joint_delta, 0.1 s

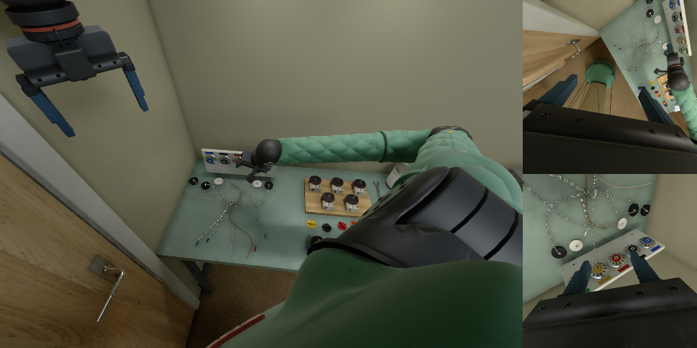R joints 14 70 -39 127 -148 59 -77, 629 -392 200, 58 5 -81, 57 69 45, 70. L joints 158 8 -136 120 153 -52 58, 541 -52 635, 0 0 -100, 0 -100 0, 110. Torso joints 888. Camera 122 -56 845, 52 -42 -75, -63 -78 0

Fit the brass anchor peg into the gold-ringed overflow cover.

done
